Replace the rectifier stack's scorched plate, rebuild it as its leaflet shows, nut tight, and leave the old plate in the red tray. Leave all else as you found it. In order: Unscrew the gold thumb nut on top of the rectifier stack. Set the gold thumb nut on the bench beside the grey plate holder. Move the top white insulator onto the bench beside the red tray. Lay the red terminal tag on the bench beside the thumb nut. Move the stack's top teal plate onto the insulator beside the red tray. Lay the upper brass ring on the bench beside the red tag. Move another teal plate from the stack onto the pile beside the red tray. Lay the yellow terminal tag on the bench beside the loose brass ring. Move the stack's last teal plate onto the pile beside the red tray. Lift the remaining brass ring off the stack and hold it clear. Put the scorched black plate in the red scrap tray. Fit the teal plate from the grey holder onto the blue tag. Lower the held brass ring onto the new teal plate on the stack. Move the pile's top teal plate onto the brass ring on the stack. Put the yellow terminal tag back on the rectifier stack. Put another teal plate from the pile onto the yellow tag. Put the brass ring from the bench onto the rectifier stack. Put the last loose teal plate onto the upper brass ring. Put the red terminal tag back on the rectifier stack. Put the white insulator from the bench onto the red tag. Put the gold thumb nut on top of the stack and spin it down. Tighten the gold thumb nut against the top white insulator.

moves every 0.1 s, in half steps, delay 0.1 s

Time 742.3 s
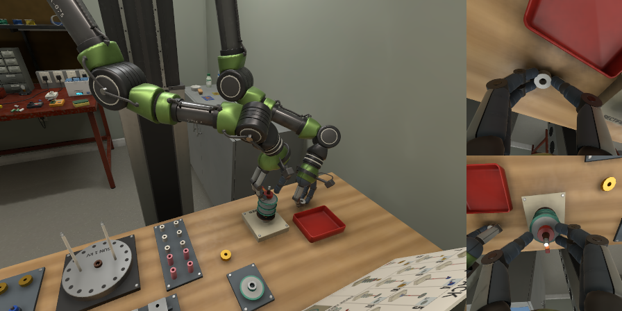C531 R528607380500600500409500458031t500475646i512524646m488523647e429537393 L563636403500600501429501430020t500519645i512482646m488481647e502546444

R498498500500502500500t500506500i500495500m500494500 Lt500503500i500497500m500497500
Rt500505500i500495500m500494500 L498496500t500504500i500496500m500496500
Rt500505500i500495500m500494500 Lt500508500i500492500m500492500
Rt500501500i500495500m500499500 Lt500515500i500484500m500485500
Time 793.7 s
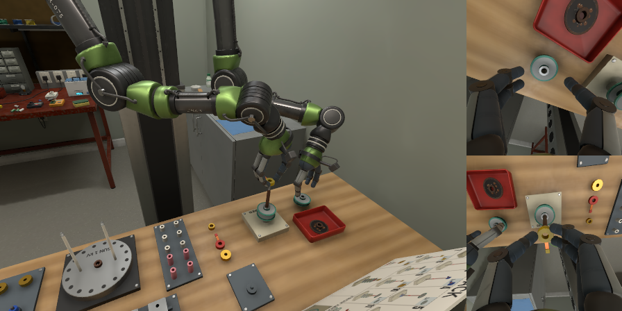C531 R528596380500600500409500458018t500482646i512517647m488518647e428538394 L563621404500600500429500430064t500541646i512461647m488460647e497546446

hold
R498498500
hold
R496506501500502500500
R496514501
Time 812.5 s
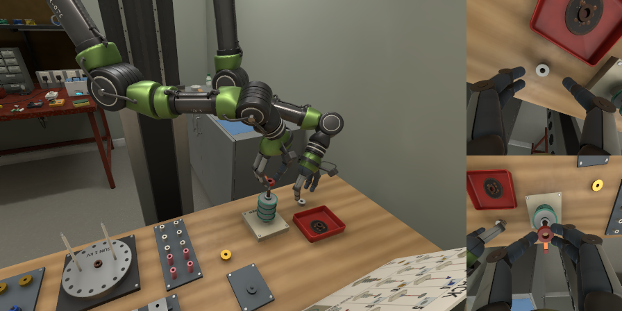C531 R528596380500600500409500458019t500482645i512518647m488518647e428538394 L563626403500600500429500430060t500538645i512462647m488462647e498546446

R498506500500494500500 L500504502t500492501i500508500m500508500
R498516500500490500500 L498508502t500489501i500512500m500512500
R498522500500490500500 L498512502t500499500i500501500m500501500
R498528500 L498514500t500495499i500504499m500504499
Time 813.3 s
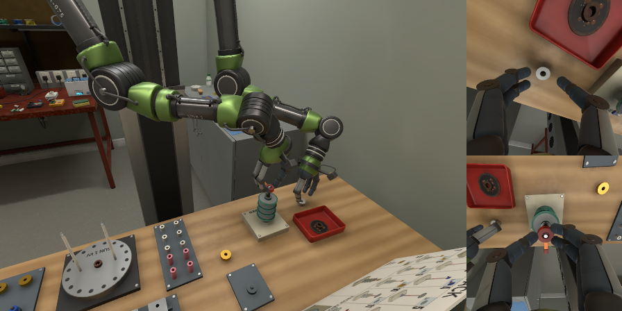C531 R529602380500600500411500454019t500482645i512518647m488518647e429537393 L564629403500600500429500430040t500528645i512472646m488471647e499546445

R498528500 L496526503t500498500m500502500
L498520500t500496500i500503500m500503500
Rt500504499i500495498m500495498 L498516500t500499500i500501500m500501500
L498514500t500502500
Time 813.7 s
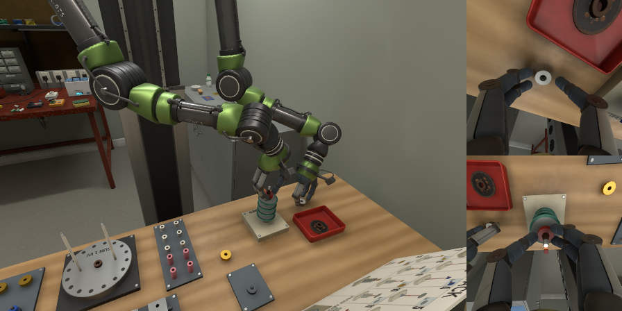C531 R529607380500600500411500454019t500482645i512518647m488518647e430537393 L563634404500600500429500430035t500526645i512474646m488474646e501546445

Li500499500m500499500
hold
hold
hold
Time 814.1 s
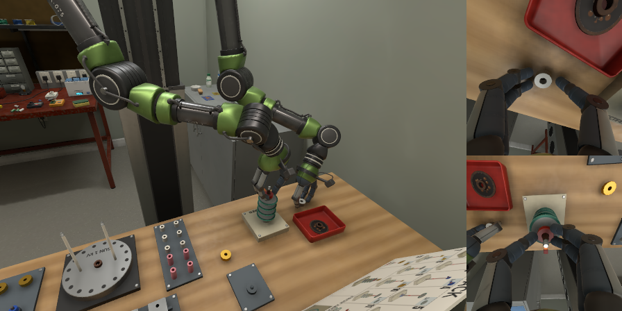C531 R529607380500600500411500454019t500481645i512517646m488517646e430537393 L563636404500600500429500430036t500527645i512474646m488474646e502546444

Rt500504499i500497499m500497499 L498498500500498500500t500497500i500503500m500504500
R496498503t500501500i500499500m500499500 L498498500500496500500t500496500i500504500
Rt500499500i500501500m500501500 L498498500500498500500m500504500
R496494501t500498500i500502500m500502500 L498498500500502500500t500496500i500504500m500504500
R498482500t500497500i500503500m500503500 Lt500496500i500504500m500504500
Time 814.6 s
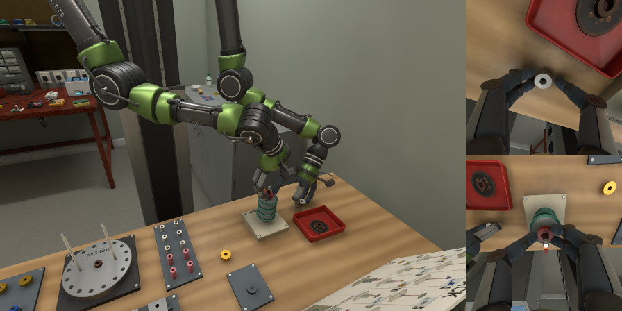C531 R529607380500600500411500454020t500481645i512518646m488518646e430537393 L564636403500600500430500429030t500524645i512477646m488477646e502546444

R498464500t500496500i500504500m500505500 Li500504500m500504500
R496442499t500494500i500506500m500507500 Lt500496500i500504500m500504500
R488426492t500495500i500506500 L496496503t500496500i500504500m500504500
R471436475t500496500 L496480503t500501500i500504500m500499500
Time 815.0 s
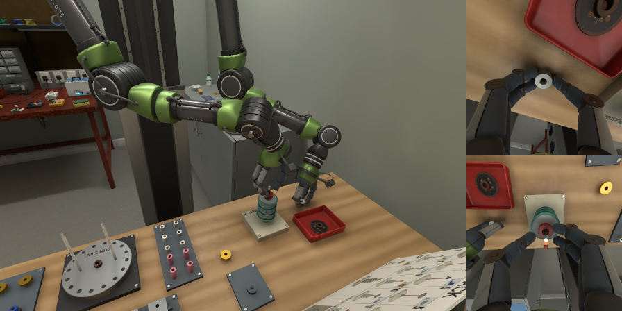C531 R529603380500600500411500454029t500476645i512522646m488522646e429537393 L564636403500600500429500430023t500521645i512481646m488481646e502546444

R453458456500502500500m500502500 L494460501t500502500i500504500m500499500
R436498438500504500500 L484426491500502500500t500497499i500501500m500503499
R426532428 L470400481500506500500t500494499i500502499m500505499
R424562426500504500500 L452382470500510500500t500495499i500500499m500504499
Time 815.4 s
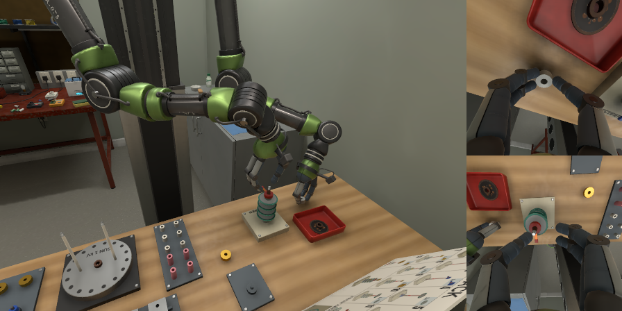C531 R523595374500600500411500454036t500473645i512526646m488526646e424539392 L563631403500600500429500430022t500521645i512485646m488481647e499546445

R426580428 L438376462500512500500t500496499i500501499m500503499
R431592431498504500500 L431374458500514500500t500497501i500503501m500503501
R433594435 L427376454500514500500i500502501m500503501
R446576449 L438402460500512500500t500498501i500503501m500503501
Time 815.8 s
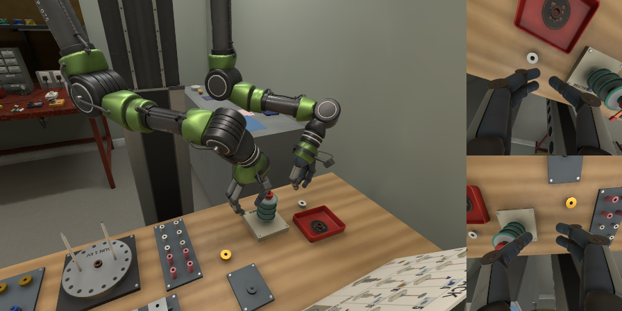C531 R511607362500600501410501456037t500472645i512526646m488526646e417542390 L555611398500600500425500434013t500515644i512486646m488485646e491547448

R466546470 L461442477500508502500t500496500i500504500m500505500
L480474489t500495500i500505500m500505500
Li500505500m500505500
Lt500496500i500505500m500505500
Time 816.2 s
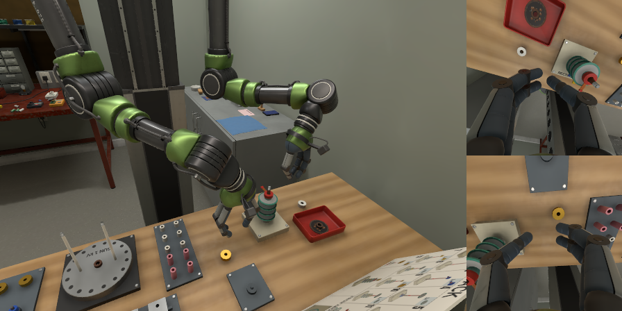C531 R504616355500600500410500457037t500472645i512526646m488526646e415542389 L547600393500600500421500438005t500512645i512490647m488490647e488546450

Lt500495500i500505500m500505500
Lt500508500i500491500m500491500
Lt500518500i500482500m500482500
Lt500519500i500480500m500481500
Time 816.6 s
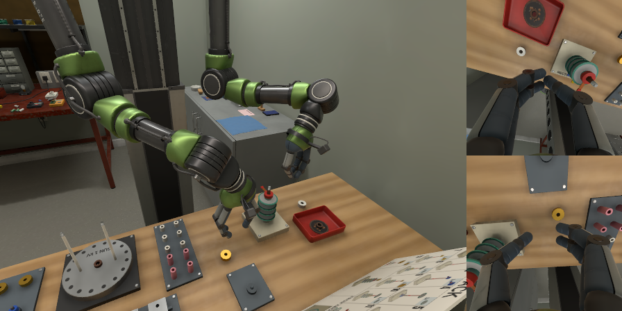C531 R505617355500600500410500457037t500472645i512526646m488526646e415542389 L547599392500600500421500438000t500508645i512494647m488493647e489546450

hold
hold
Lm500497500
hold
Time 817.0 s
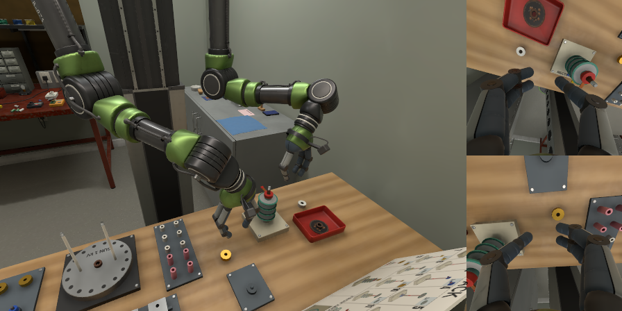C531 R505617355500600500410500457037t500472645i512526646m488526646e415542389 L547599392499600500421500438035t500526645i512475647m488475647e489546450

hold
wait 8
L503506504
L510518508500498498500
L523542516500494498500
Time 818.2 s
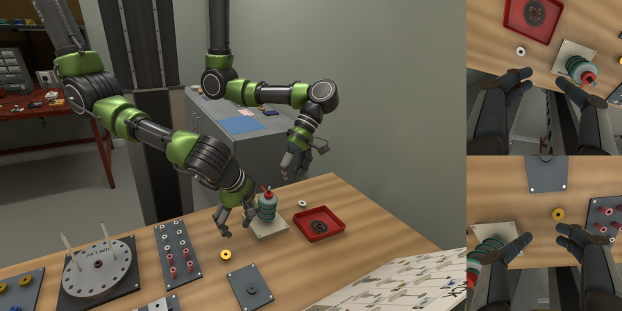C531 R505617355500600500410500457037t500472645i512526646m488526646e415542389 L548600393499600500421500438036t500527645i512474647m488474647e489546450

L541570525500490500500
L557594534500486500500
L566606539500486500500
L562600538500486498500
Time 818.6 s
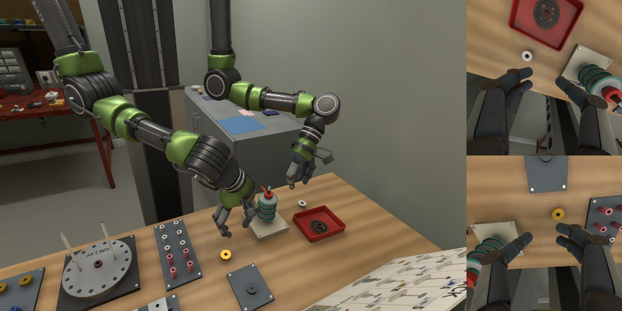C531 R505617355500600500410500457037t500472645i512526646m488526646e415542389 L555612396499600500425499434036t500527645i512474647m488474647e491547448

L548582530500490498500
L532556521
L516528511500496498500
L505510507
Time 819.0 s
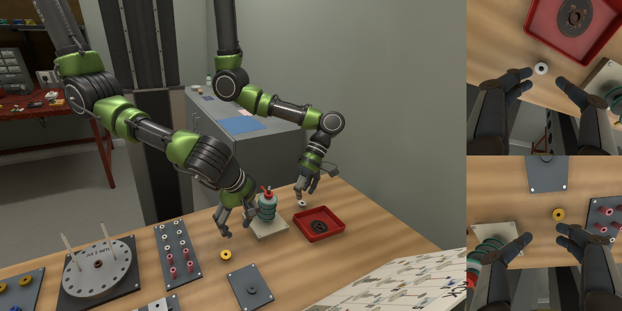C531 R505617355500600500410500457037t500472645i512526646m488526646e415542389 L563625401499600500428499430036t500527645i512474647m488474647e498546446

hold
hold
hold
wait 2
L498508500
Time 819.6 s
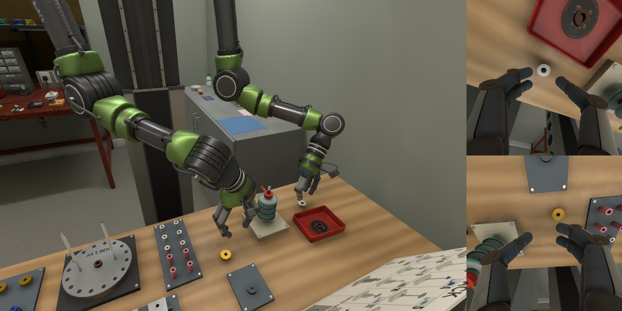C531 R505617355500600500410500457037t500472645i512526646m488526646e415542389 L563626401500600500429500429036t500527645i512474647m488474647e499546445

L498520500
L498536500
L496548501
L496548501
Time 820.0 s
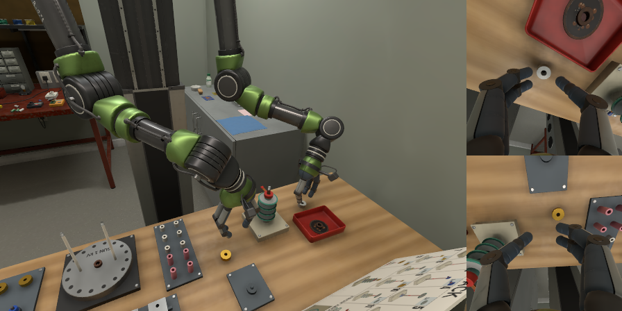C531 R505617355500600500410500457037t500472645i512526646m488526646e415542389 L563629401500600500429500429036t500527645i512474647m488474647e500546445

L496540501
L498524500
hold
hold
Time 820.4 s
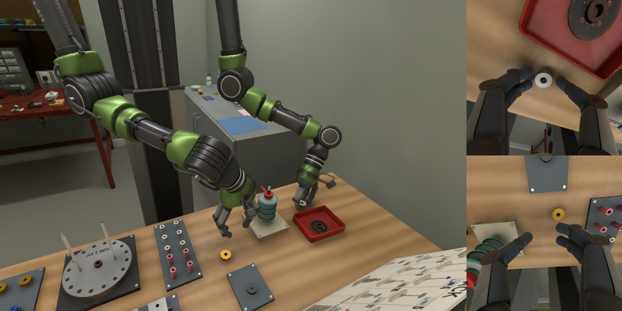C531 R505617355500600500410500457037t500472645i512526646m488526646e415542389 L563636401500600500429500429036t500527645i512474647m488474647e502546444

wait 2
Rt500495500i500505500m500505500 L498498500502498500500t500495500i500505500m500506500
R498496500
Lt500495500i500505500
R498492500 L498498500500502500500t500495500i500505500m500506500
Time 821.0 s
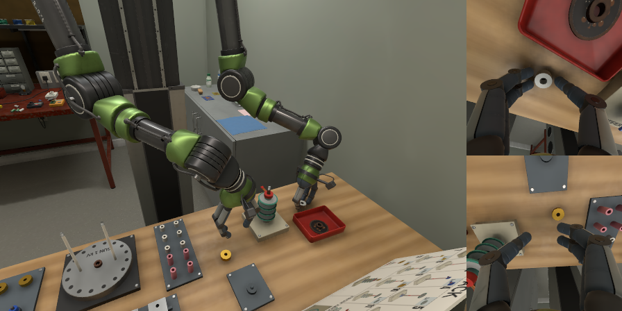C531 R505617355500600500410500457043t500469645i512529646m488529646e415542389 L563636401500600500430500429030t500524645i512476647m488477647e502546444

R496482501 Lt500495500i500505500m500506500
R496474501 Lt500495500i500505500m500506500
R489482496 Lt500501500i500505500m500501499
R483500487 L496496503t500501500i500505500
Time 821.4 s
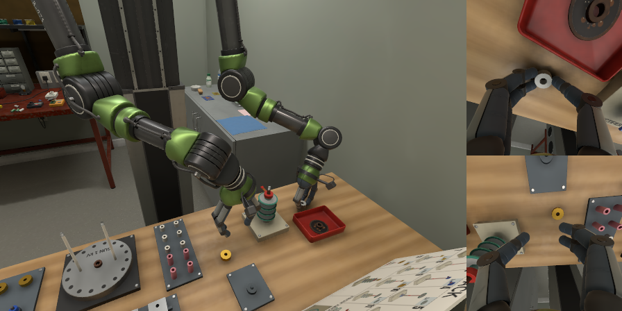C531 R505614355500600500410500457046t500468645i512531646m488531646e414542389 L563636401500600500429500430021t500520646i512482647m488482648e503546444

R473534476500502500500 L496480501t500497499i500501500m500504499
R468562471 L496460499t500492498i500502499m500506499
R469568473 L484428493500502500500i500501499m500505499
R476556480500502500500 L470400483500506500500
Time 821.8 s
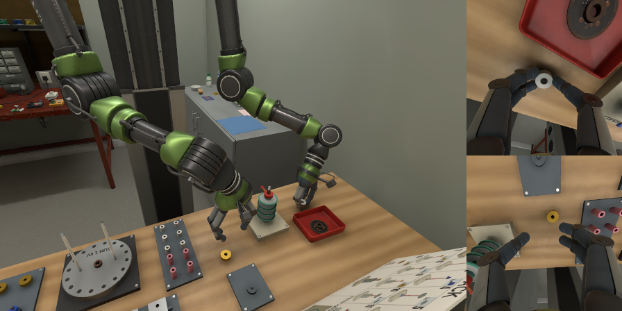C531 R502618352500600500410500457046t500468645i512531646m488531646e413542389 L563634401500600500429500430020t500520646i512483647m488482647e501546444

R484534489 L453380474500510500500t500495498
L441374468500512500500i500504498m500506498
L432372463500514500500t500495498m500507498
L430374460500514500500t500494498
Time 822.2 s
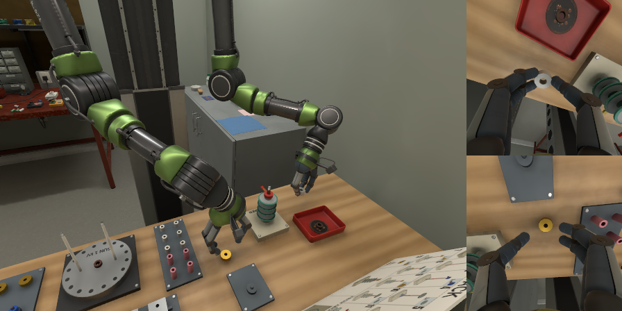C531 R499625349500600500409500458046t500468645i512531646m488531646e414542387 L557616397500600500426500433020t500519645i512483647m488482647e494546447

L420384453500516500500
L411400447500518500500
L398436441500522502500
L391472436498522502500
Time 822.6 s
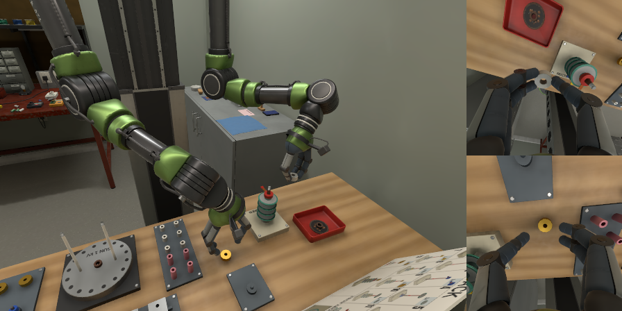C531 R498626349500600500409500458046t500468645i512531646m488531646e414542387 L546598390501600500420501439019t500519645i512483646m488482647e488546450

R498498500 L405496446498520502500
L427506458498514502500
L455506476
L478504490500504500500
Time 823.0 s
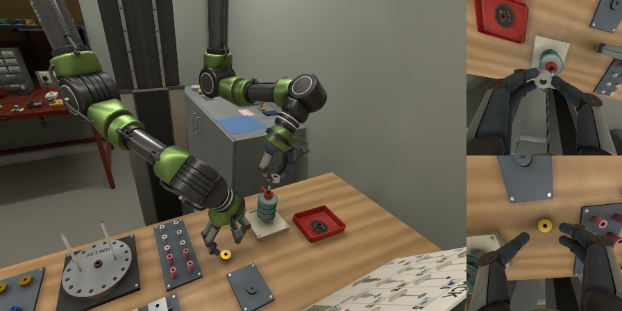C531 R498626349500600500409500458046t500468645i512531646m488531646e414542387 L530594381500600500414501449019t500519645i512483646m488482647e487546453

L491502497
hold
hold
hold
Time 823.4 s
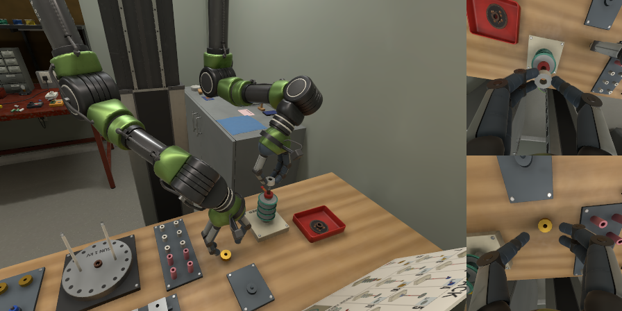C531 R499625349500600500409500458046t500468645i512531646m488531646e414542387 L528595379500600500413501450019t500519645i512483646m488482647e487546453

Rt500505500i500495500m500495500 L498508500498500500500
R498500500 L498516502
R498508502t500501500i500499500m500499500 L498522502
R498520502t500505499i500497499m500497499 L498524502
R498538502t500502500i500499500m500499500 L498526500500500500500
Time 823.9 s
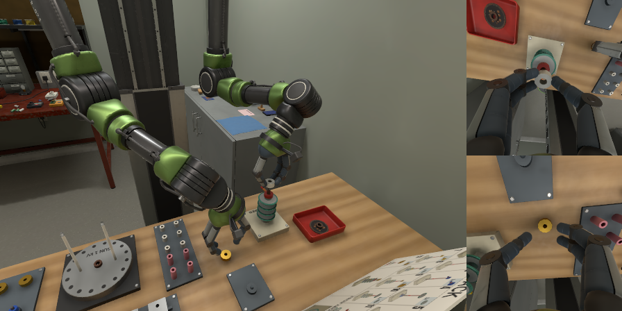C531 R498626349500600500409500458039t500471645i512528646m488527646e414542387 L528597379500600500413500450019t500519645i512483646m488482647e486546454

R496550501t500505499i500496500m500496500 L498528500
R496548501t500504499i500496500m500496500 L498528500
R498538500t500499500i500500501m500500501 L498526500
R498524502t500497501 L498518502
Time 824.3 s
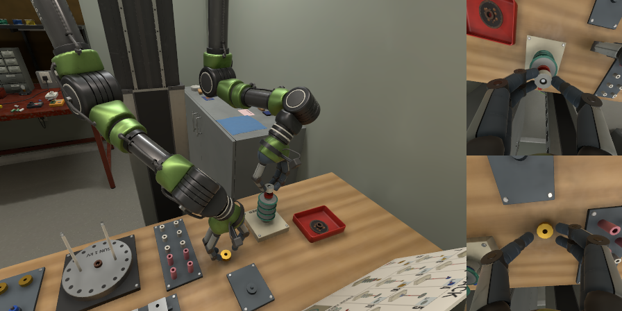C531 R498633349500600500409500458032t500475645i512525646m488525646e417541385 L528602379500600500413500450019t500519645i512483646m488482647e486546454

Rm500502500 L498510502
Ri500501500
hold
Rm500501500
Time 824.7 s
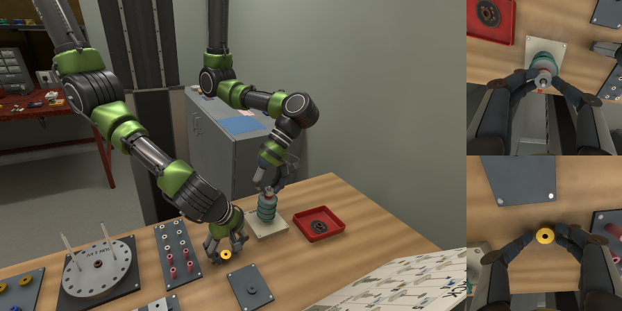C531 R498636349500600500409500458036t500473645i512526647m488526647e418540384 L528604379500600500413500450019t500519645i512483646m488482647e486546454

hold
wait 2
R500500500
hold
hold
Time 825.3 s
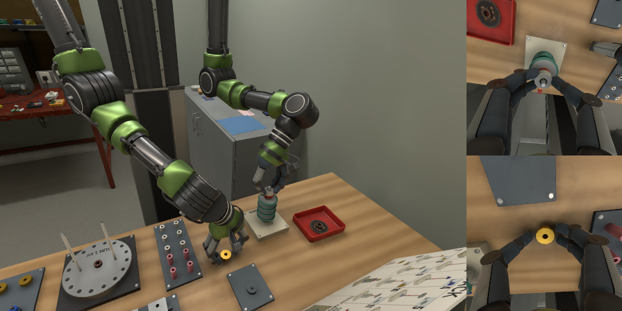C531 R498636349500600500409500458037t500473646i512526647m488526646e418540384 L528604379500600500413500450019t500519645i512483646m488482647e486546454

hold
R500498502500498500500t500504500i500495500m500496500 L498498500t500496499i500503500m500505499
R500498502500496500500t500505500m500495500 Lt500499500i500501500m500502500
R498498502500498500500t500505500i500495500 L498496500t500501500i500499500m500499500
R498498500500502500500t500505500i500495500m500495500 L498494500t500502500i500498500m500498500
